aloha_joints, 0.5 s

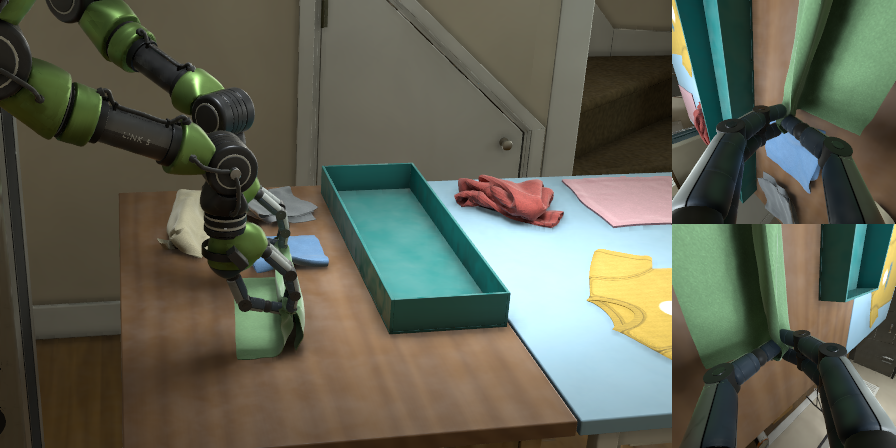R joints -11 -26 93 0 -67 11, 329 -190 76, 63 0 -78, 78 0 63, 0, tips 0 -12 143, 12 1 146, -12 3 146. L joints -47 -13 84 1 -72 47, 343 27 77, 63 0 -78, -78 0 -63, 0, tips 0 6 146, 12 -6 147, -12 -8 146. Torso joints 835. Base. Camera 127 -1543 788, 18 90 -39, 98 -18 4
[-0.828, -0.227, 1.463, 0.015, -1.250, 0.827, 0.00, 0.000, 0.006, 0.146, 0.012, -0.006, 0.147, -0.012, -0.008, 0.146, -0.192, -0.461, 1.622, 0.002, -1.177, 0.194, 0.00, 0.000, -0.012, 0.143, 0.012, 0.001, 0.146, -0.012, 0.003, 0.146, 0.835, 0.000, 0.000, 0.000]

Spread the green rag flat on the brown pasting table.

[-1.045, -0.326, 1.537, -0.344, -1.062, 1.195, 0.00, 0.000, -0.009, 0.139, 0.012, 0.005, 0.142, -0.012, 0.000, 0.143, -0.284, -0.600, 1.680, -0.149, -0.744, 0.380, 0.00, 0.000, -0.004, 0.140, 0.012, -0.006, 0.142, -0.012, -0.005, 0.142, 0.835, 0.000, 0.000, 0.000]
